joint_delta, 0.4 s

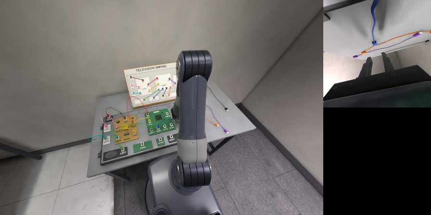R joints 11 45 119 -95 52 -18, 374 -237 77, 9 -82 -57, 100 9 2, 32. Torso joints 502. Base. Head -15 51. Camera 15 133 722, 61 -16 -78, -26 -97 0

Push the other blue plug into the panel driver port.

R510534484488499506500 E500500
